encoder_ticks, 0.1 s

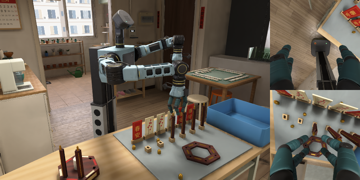R joints 91 57 -87 87 -90 94 141, 523 -323 199, 0 -1 -100, 35 94 -1, 30, tips 19 -23 131, 19 23 131, -19 23 131, -19 -23 131. L joints 108 41 -89 107 -74 98 -23, 429 130 291, 0 0 -100, 0 -100 0, 112, tips 19 66 131, 19 -66 131, -19 -66 131, -19 66 131. Torso joints 756. Base. Camera 677 -1262 620, -36 88 -32, 93 37 -1
3082,2693,1063,3039,1020,3119,3649,30,19,-23,131,19,23,131,-19,23,131,-19,-23,131,3275,2519,1031,3267,1211,3160,1786,112,19,66,131,19,-66,131,-19,-66,131,-19,66,131,756,0,0,2048

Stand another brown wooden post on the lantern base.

3078,2692,1061,3036,1019,3115,3648,30,19,-23,131,19,23,131,-19,22,131,-19,-23,131,3274,2519,1031,3266,1211,3160,1786,112,19,66,131,19,-66,131,-19,-66,131,-19,66,131,756,0,0,2048
